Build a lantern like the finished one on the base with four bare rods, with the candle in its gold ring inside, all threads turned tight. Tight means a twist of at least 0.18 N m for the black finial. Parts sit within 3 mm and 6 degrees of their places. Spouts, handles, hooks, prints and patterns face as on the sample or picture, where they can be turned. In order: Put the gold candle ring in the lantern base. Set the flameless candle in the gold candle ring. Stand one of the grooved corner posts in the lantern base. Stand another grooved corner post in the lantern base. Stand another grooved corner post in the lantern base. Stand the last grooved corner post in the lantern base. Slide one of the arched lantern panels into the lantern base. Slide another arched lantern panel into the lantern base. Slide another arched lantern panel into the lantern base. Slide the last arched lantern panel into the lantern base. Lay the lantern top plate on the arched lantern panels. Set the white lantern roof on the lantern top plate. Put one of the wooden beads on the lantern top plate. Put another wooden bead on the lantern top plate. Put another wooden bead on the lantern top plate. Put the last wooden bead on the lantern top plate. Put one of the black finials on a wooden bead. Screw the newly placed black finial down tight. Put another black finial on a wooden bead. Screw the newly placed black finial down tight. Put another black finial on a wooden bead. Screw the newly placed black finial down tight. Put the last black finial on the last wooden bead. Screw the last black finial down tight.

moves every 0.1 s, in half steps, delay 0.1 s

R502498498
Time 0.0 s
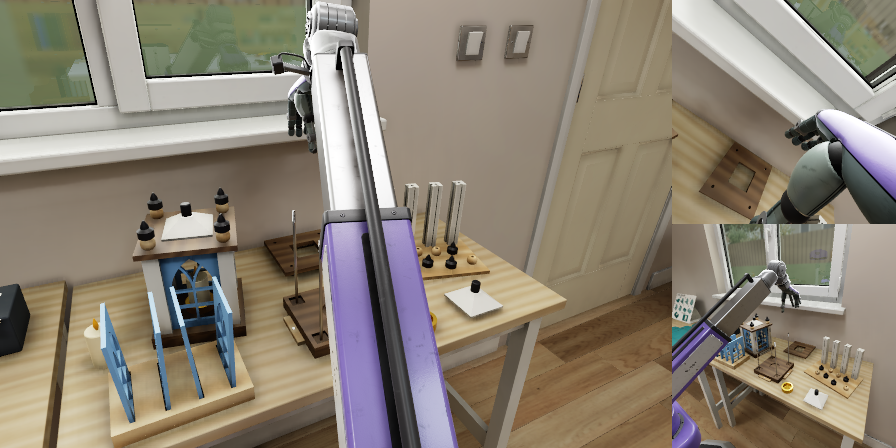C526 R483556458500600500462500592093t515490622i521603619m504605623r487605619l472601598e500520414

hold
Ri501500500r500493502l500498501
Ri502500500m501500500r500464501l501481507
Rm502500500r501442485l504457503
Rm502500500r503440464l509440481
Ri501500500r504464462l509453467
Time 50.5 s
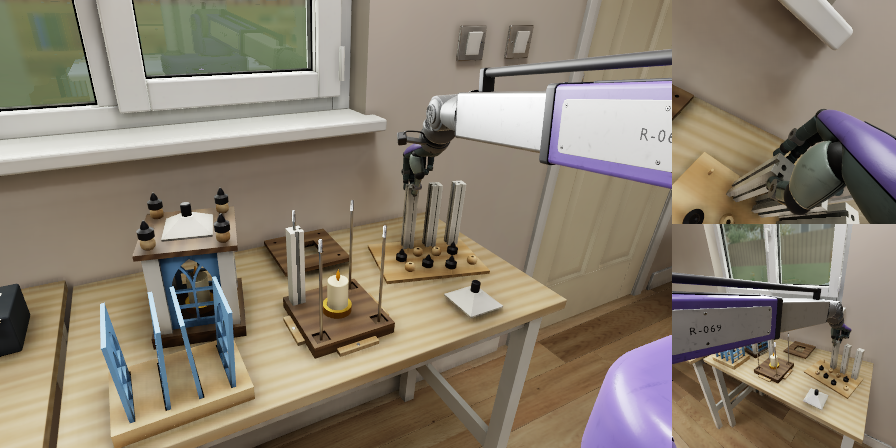C526 R545595491500600500481500598020t515530622i523565623m506564623r492529571l483531562e560540440

R502496498r500499496
R502482498r500499496l500500498
R500466498
R498444494500498500500r500500497l501501499
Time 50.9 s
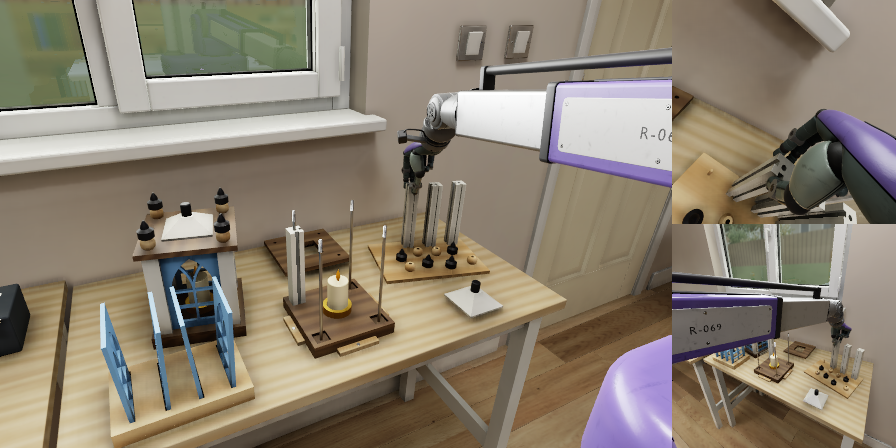C526 R545593491500600500481500598020t515530622i523565623m506564623r492528567l483530558e561539440

R492428486500496500500
R478416468500490500500
R464412450500486500500
R456412438500482500500r500501498
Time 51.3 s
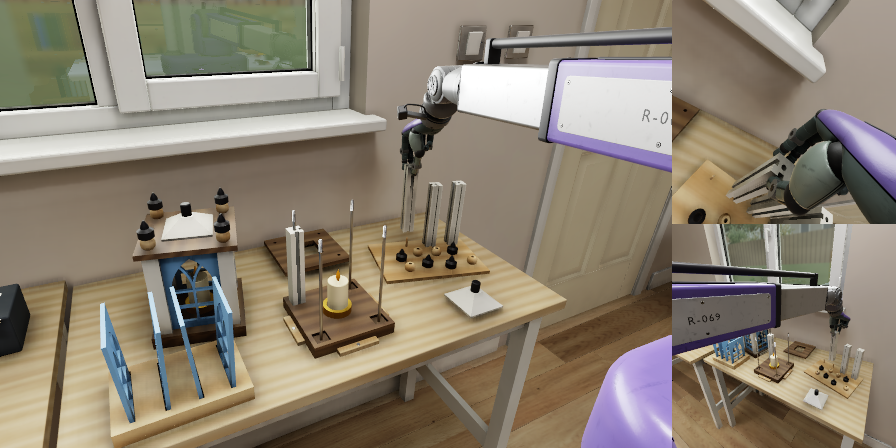C526 R541577485500600500476500597020t515530622i523565623m506564623r492528566l484531557e558525435

R454414434498480500500
R452418432498478500500
R450420432498476500500
R448422430498478502500
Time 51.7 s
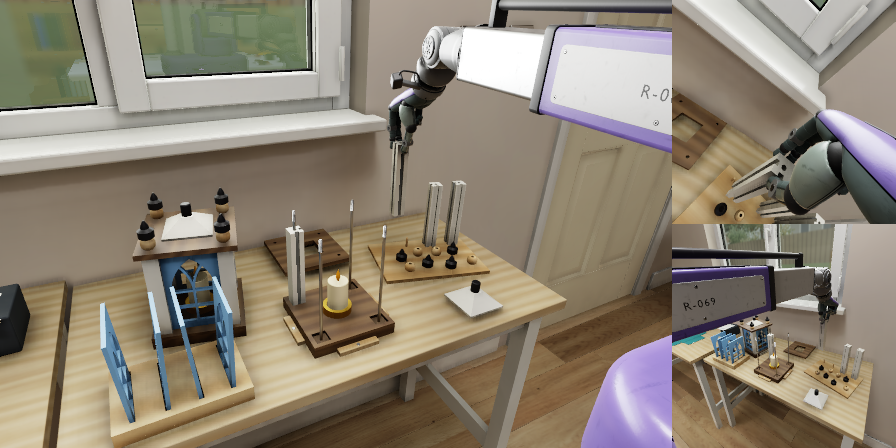C526 R531560472500600500462500592020t515530622i523565623m506564623r492529565l484531557e553511424

R450424430498482502500
R448426428500486500500
R446426428500490500500
R444432426
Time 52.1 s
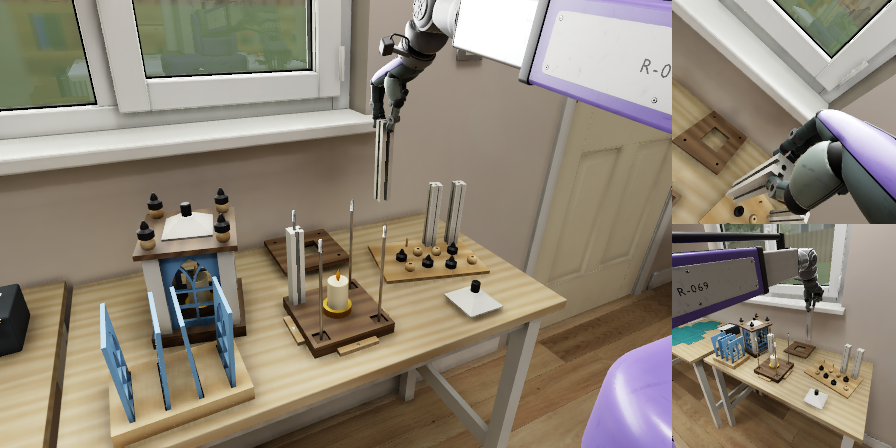C526 R521546458500600500452500588020t515530622i523565623m506564623r492529565l484531557e547499413

R444438424
R446452424
R450468430
R468498454t501518494i499490497r499500498
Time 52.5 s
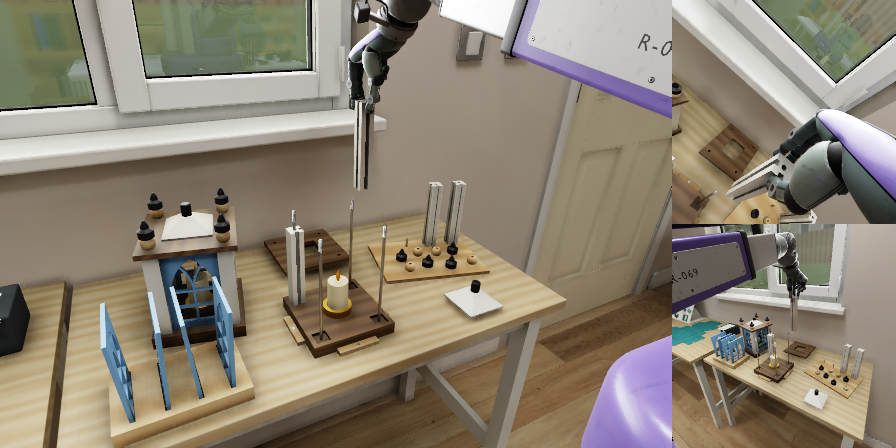C526 R510536444500600500452500588020t515530622i523565623m506564623r492529565l484531557e538491400

R484520478
R498522494
hold
hold
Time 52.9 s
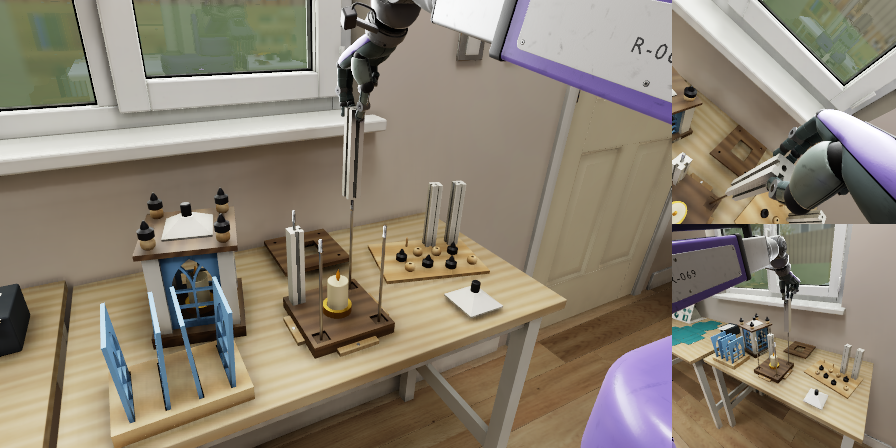C526 R507540441500600500452500588020t515529622i524565622m506564623r492529565l483531557e537494397

hold
hold
hold
R504498500
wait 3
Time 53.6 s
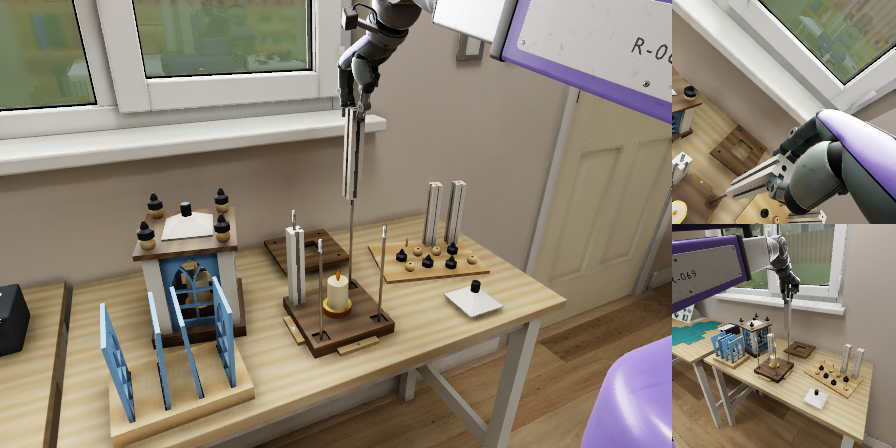C526 R508540441500600499452501588020t515529622i524565622m506564623r492529565l483531557e537494397

Rt502519494i499491498l500500503
hold
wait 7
R504502500
R506506498
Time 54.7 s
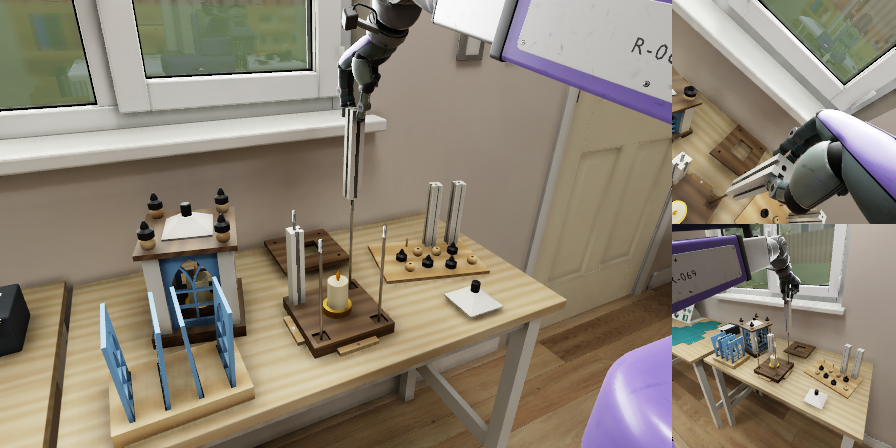C526 R508540441500600499452501588020t515529622i524565623m506564623r492529565l482531558e537494397

R504508498
R502508498
R502508500
R502508500
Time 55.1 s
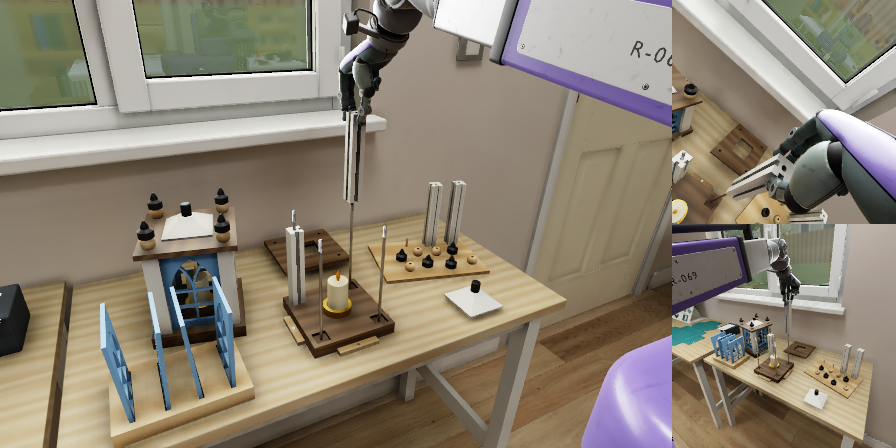C526 R508542441500600499452501588020t515529622i524565623m506564623r492529565l482531558e537496397

hold
hold
hold
R502516498500502498500
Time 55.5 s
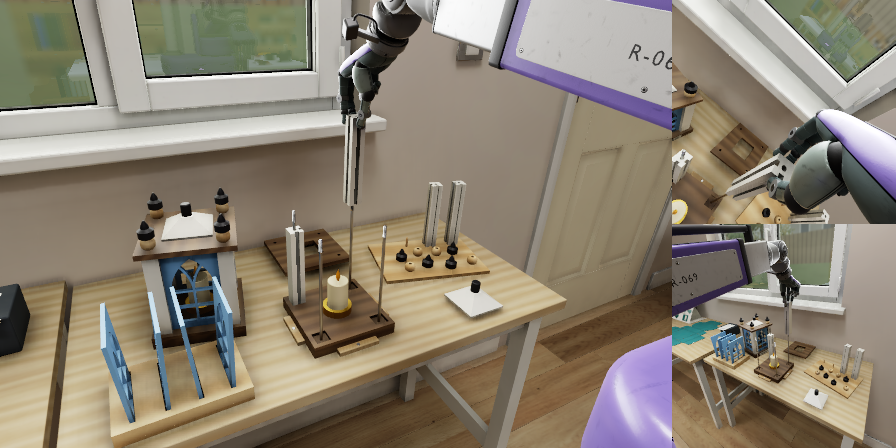C526 R508543441500600499452500588020t515529622i524565623m506564623r492529565l482531558e537496397

R500538500500504498500
R498566500500504498500
R500588500
R502608498
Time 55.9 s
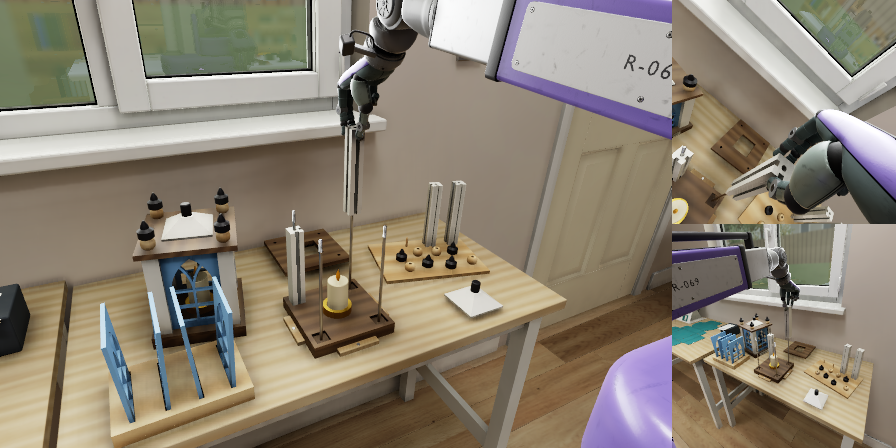C526 R507552441501600499454501589020t515529622i524565623m506564623r492529565l482531558e536506397

R504616498
R502616500500500500500
R502612500
R502596498
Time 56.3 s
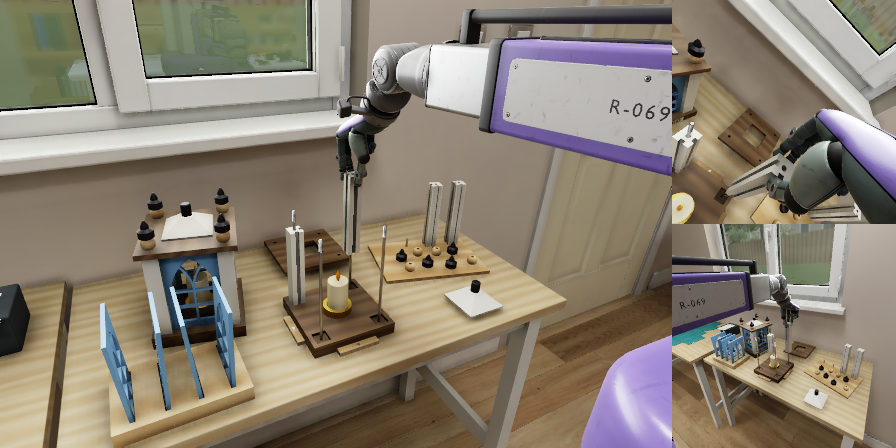C526 R507572441501600499454501589020t515529622i524565623m506564623r492529565l482531558e536521397

R504574498
R502548498
R502530500
R502520500
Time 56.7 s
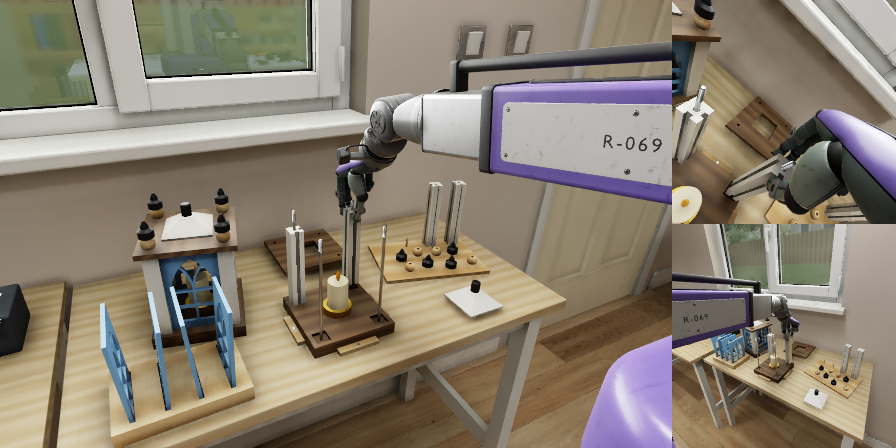C526 R507589441501600499454501589020t515529622i524565623m506564623r492529565l482531558e536535397

R502516500
hold
R502502498
hold
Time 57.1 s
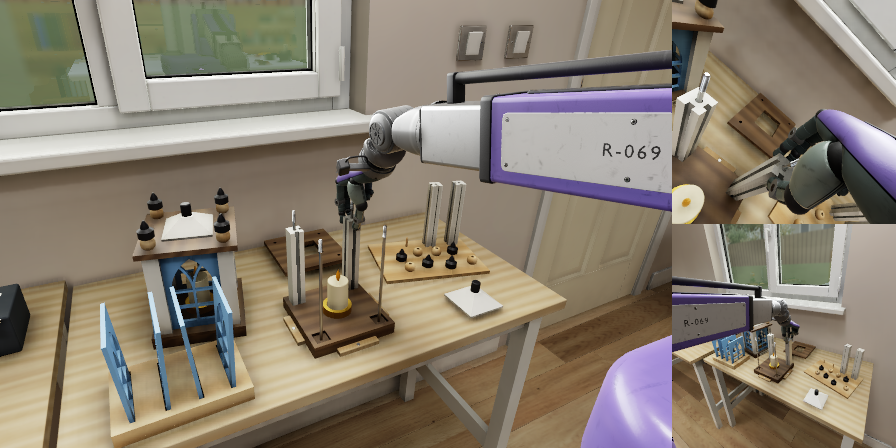C526 R507592441501600499454501589020t515529622i524565623m506564623r492529565l482531558e536537397

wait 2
R502498500t501510497i499495499m500495498r500500499l500500501
Rt501500500i500501500m500501500r500500499l500500499
Rt500499500r499500500l501500500
R502494500r499500500l501500500
R502484500t500499500i500501500m500501500r500500501
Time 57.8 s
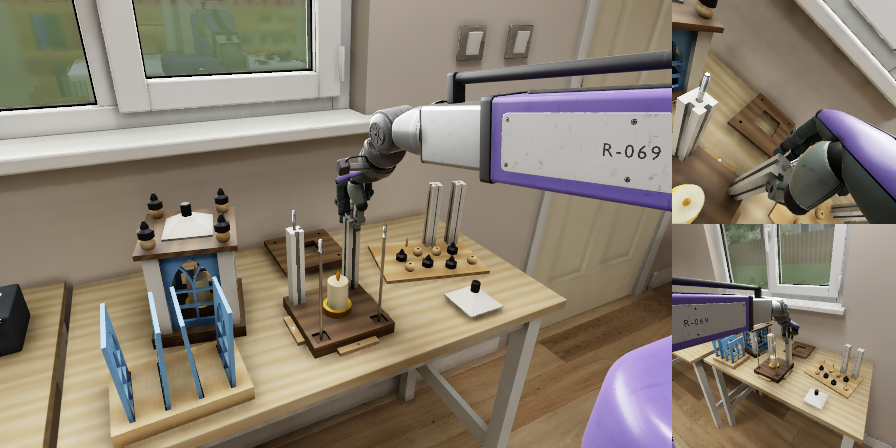C526 R507592441502600499454501589024t515527622i524566623m506566623r491529565l482531558e536537397

R502468500r501500500
R502446498t500495500i500505500m500505500l500500501
R506430502t500492500i500509500m500508500r500501505l500500502
R522430518m500508500r499501506l500501509
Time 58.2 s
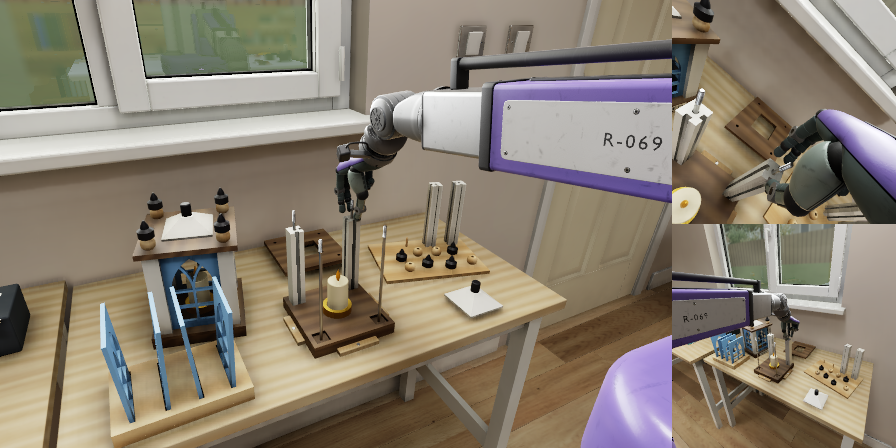C526 R508583441501600499454501589034t515523622i524572623m506571623r492529567l482531559e536529397

R542440538i500504500r499502509l500501507
R562464560r499502507l500501505
R574486574r500501503l500501502
R582502580500502500500r500501503l500501505
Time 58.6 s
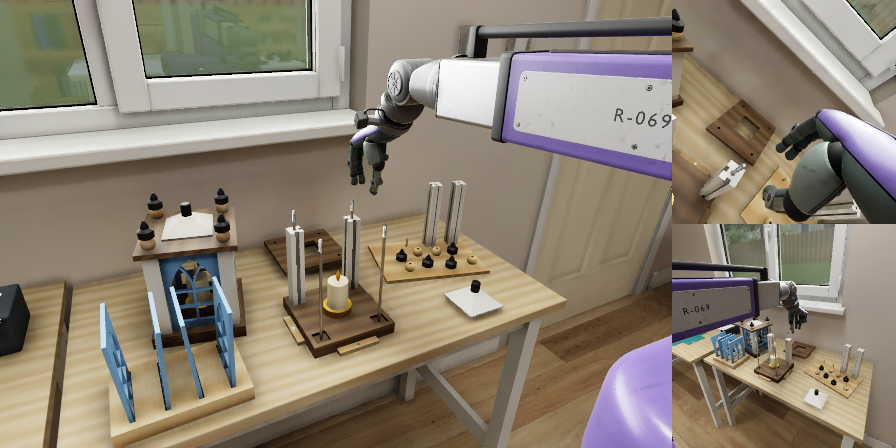C526 R518575452501600499454502589042t515519622i524576623m506576623r491531576l482532566e544523406

R582508580500504498500
R582512578502510498500
R582514578504514496500
R580516576504518494500l500500501
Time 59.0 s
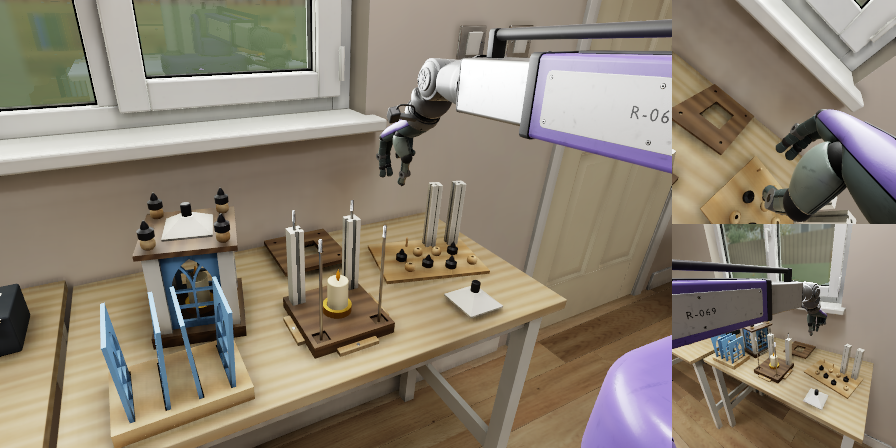C526 R534578468502600499459502591042t515519622i524576623m506576623r491532578l482532570e556525420

R578516576504522492500
R578520576506522492500
R578522576506522494500
R574526572504520494500
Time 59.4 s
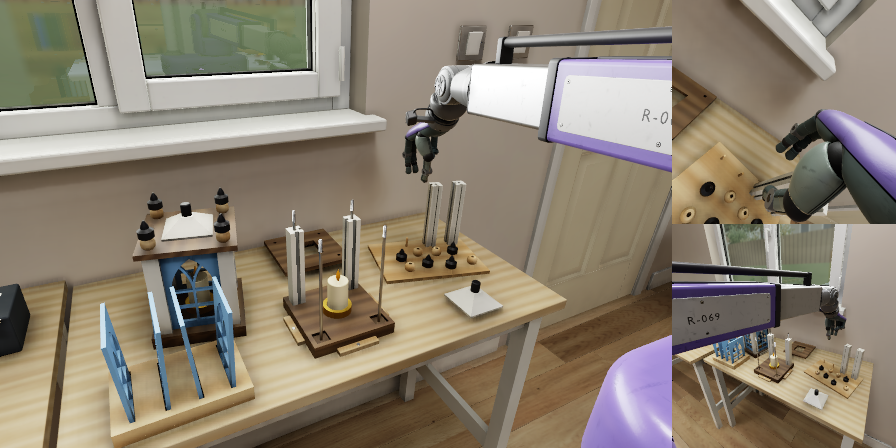C526 R548581481506600501470501596042t515519622i524576623m506576623r491532578l482532570e561528429

R564530564502516494500
R548530546502512496500
R530524528502508498500
R516514512502504498500
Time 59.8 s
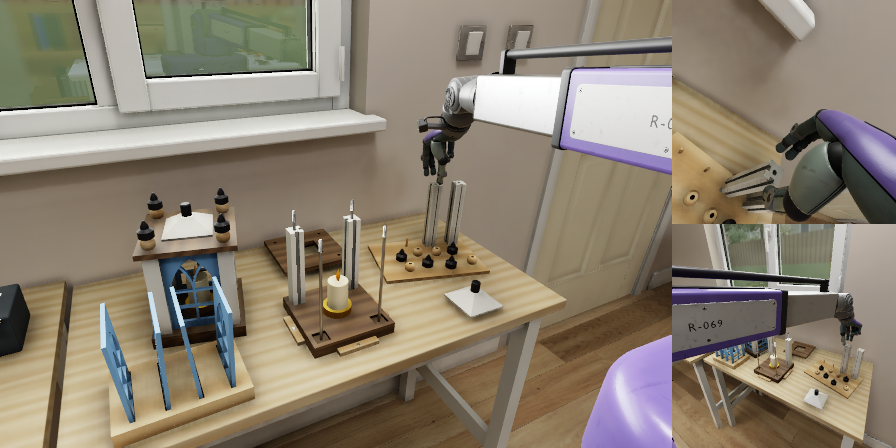C526 R559587493509600501480501598042t515519622i524576623m506576623r491532578l482532570e568533440

hold
hold
hold
hold
R500498498
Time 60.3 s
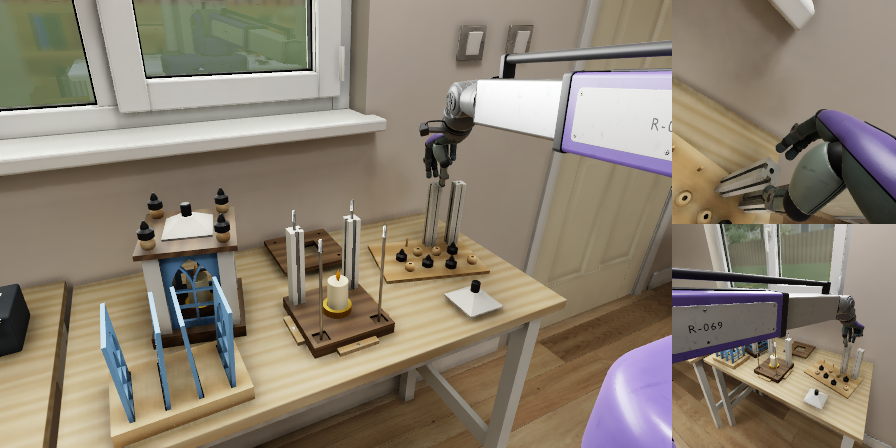C526 R560589494510599502481500598042t515519622i524576623m506576623r491532578l482532570e569535442

hold
R500498498
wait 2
R500514498t500505500i500497500m500496500
R500530498t500506500i500496500m500495500
R500532498t500506500i500496500m500495500
